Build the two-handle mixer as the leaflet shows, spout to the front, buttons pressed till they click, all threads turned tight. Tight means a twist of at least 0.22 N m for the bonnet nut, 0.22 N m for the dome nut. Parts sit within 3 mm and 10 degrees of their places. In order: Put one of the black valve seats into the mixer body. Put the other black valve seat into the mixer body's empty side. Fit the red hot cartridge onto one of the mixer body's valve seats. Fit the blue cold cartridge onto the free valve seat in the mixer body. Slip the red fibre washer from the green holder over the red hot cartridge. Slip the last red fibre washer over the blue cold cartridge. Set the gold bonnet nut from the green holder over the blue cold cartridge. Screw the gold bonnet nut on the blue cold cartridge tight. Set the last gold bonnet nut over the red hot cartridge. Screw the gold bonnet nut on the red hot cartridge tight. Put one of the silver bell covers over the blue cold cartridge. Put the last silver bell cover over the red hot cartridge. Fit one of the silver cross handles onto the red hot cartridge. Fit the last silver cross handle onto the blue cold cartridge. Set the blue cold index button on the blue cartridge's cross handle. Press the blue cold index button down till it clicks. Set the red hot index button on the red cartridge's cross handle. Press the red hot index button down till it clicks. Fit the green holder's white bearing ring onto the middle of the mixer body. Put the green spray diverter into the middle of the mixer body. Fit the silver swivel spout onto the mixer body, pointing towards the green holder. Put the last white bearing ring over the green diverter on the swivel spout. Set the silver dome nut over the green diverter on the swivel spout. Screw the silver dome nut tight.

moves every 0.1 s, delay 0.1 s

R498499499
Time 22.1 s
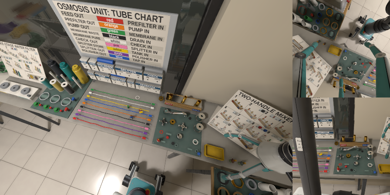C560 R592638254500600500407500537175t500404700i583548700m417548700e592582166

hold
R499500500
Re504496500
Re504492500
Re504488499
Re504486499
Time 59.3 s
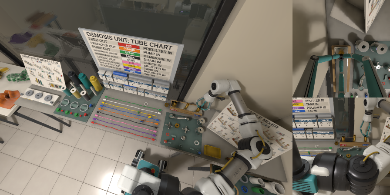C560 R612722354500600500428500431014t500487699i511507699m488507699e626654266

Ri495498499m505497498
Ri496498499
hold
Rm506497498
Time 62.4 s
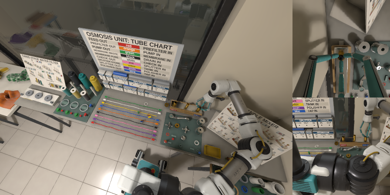C560 R612723354500600500428500431022t500482699i515508699m485509699e626654266

Rt500499500m498501500
Ri501501500
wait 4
R498497499
R497495499
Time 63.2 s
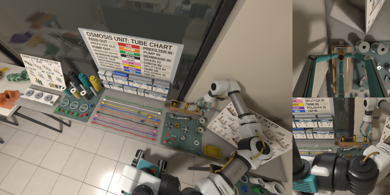C560 R612723354500600500428500431026t500481699i517510699m483510699e626654266

R497494499t500503500i497498500m503498500
Ri496498500m504498500
R498496500t500503500m504498500
Rt500503500i496498500m504498500
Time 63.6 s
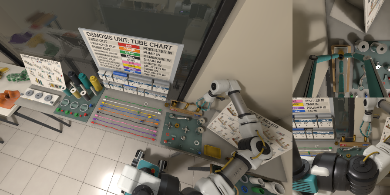C560 R611722354500600500428500431018t500484699i513508699m487508699e626654266

Rt500503500i496498500m504498500
Rt500503500i496498500m504498500
Rt500503500i496498500m504498500
Rt500503500i496498500m504497500
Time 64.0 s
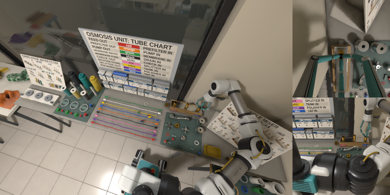C560 R611721354500600500428500431009t500488699i509505699m491505699e625654266

Rt500503500i496498500
Rt500503500i496498500m504497500
Rt500503500i496498500m504498500
Rt500503501i501500500
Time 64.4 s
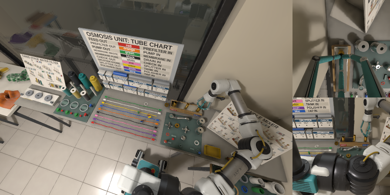C560 R611721354500600500428500431001t500492699i506504700m495503700e626654266

Rt500503501
Rt500504500i500500499
R499499499i495497498m504497498
R499500499t500504498i492495497m507495497
R499501499i492496498
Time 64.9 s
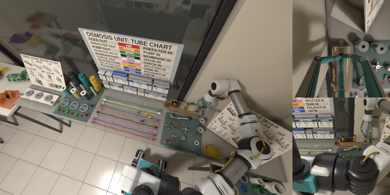C560 R612721354500600500428500431000t500494700i506503699m496503700e626654266

R498502499
hold
R498501499
R499501499
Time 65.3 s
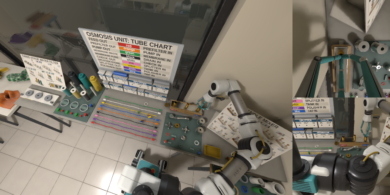C560 R611722354500600500428500431000t500494699i506503700m496503700e626654266

R499502499
Ri495497498m506497498
R499498499t500498500i500501499m500500499
R499496500t500491500i507505500m492504500
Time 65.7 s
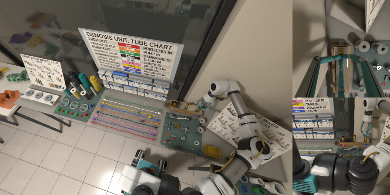C560 R611723354500600500428500431000t500493699i506503700m496503700e626655266

Rt500488500i510506500m489506500
Ri509505500m490506500
R498498499
hold
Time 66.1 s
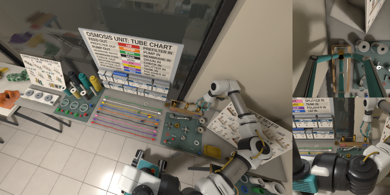C560 R612722354500600500428500431022t500482700i515508699m485508700e626654266

hold
hold
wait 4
R494493495500501500500
R487487489500502500500
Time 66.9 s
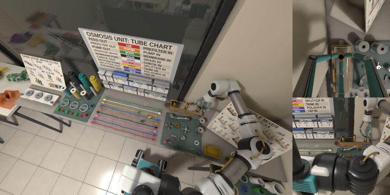C560 R611722354500600500428500431024t500481700i516509699m484509699e626654266

R473485477500504500500
R459487466500506500500
R449491457500507501500
R445494452500508501500
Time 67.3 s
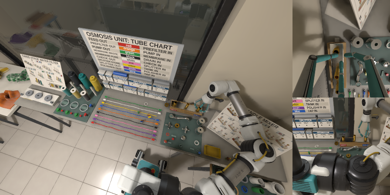C560 R601718345500600500424500435024t500481700i516509699m484509699e629653261

R443497450500508501500
R442498449499507500500e507498486
R442499450499507500500
R442500450499507500500
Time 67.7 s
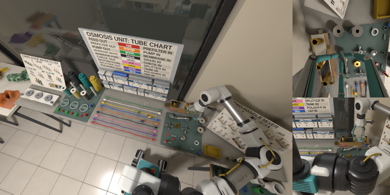C560 R584718331500600501419501441024t500481700i516509699m484509699e631653256

R442502450499507501500
R443503450499507501500
R442503450499507501500
R442504450499507501500
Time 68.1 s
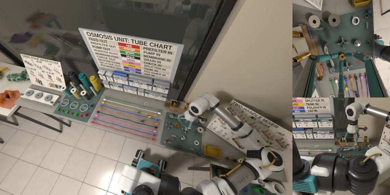C560 R564719314500600501414501448024t500481700i516509699m484509699e631653257

R442505450500507501500e490500517
R443507451500507501500e488499521
R447508455500507501500
R454511460499507500500
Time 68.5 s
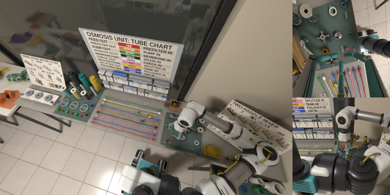C560 R546721298500600501411501455024t500481700i516509699m484509699e627652264

R466513471499506500500
R479514481499505500500
R489510491
hold
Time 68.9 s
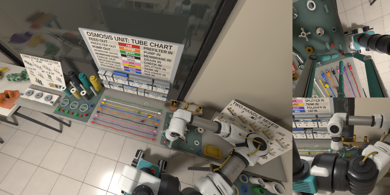C560 R537725290500600500408500460024t500481700i516509699m484509699e623654271

hold
R499500499
hold
hold
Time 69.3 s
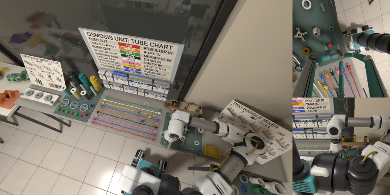C560 R537726290500600500408500461024t500481700i516509699m484509699e623655271

hold
R497506500
R495513501
R495519500
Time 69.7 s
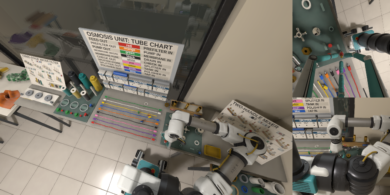C560 R536728290500600500408500461024t500481700i516509699m484509699e623656271

R496520500
R497519500
R498517499
R498511500
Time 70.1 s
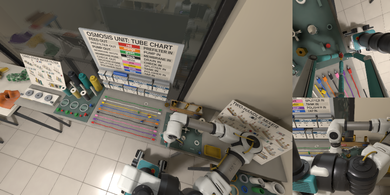C560 R536734290500600500408500461024t500481700i516509699m484509699e622660272

hold
hold
hold
Rt500503500i498499500m502499500
R499499499t500505500i496498500m504497500
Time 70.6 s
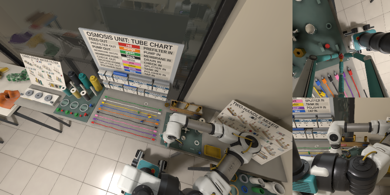C560 R536736291500600500408500461022t500483700i515508699m485509699e622661272

Rt500505500
Rt500505500i496498500m504497500
Rt500505500i496498500m504498500
Rt500505500i496498500m504498500
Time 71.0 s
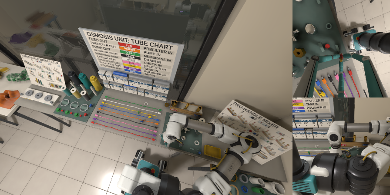C560 R536735290500600500408500461011t500489700i511506699m489506700e622661272

Rt500505500i496498500m505498500
Rt500501500i499500500m501499500
Rt500507497i492495497m509495496
Rt500513494i485491493m516490492
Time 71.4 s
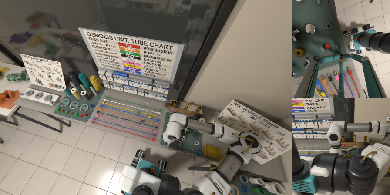C560 R536735290500600500408500461008t500491700i509506700m491506700e622660272

Rt500517493i479488490m521487490
Rm520487490
Rt500515494
hold
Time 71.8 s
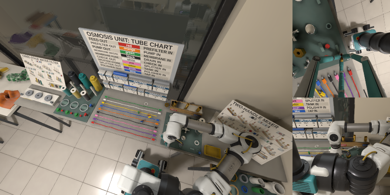C560 R536735290500600500408500461006t500492699i509505699m492505699e622661272

hold
R499492500
R499484501500502500500
R502479509500506500500
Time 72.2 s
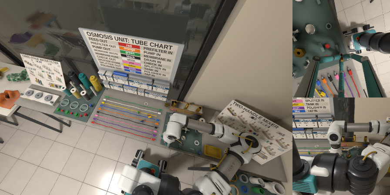C560 R536734291500600500408500461006t500492699i509505699m492505699e622660272

R505478519500512501500
R510479533500517501500e506487492
R514478544500521501500
R517478553500523500500
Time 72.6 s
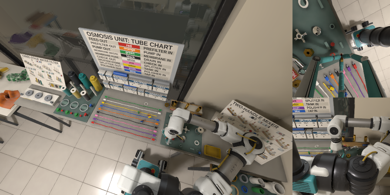C560 R539727299499600500403499476006t500492699i509505699m492505699e623656271

R519478558500523500500
R520480561501523500500
R521481562501523500500
R521482562501523501500
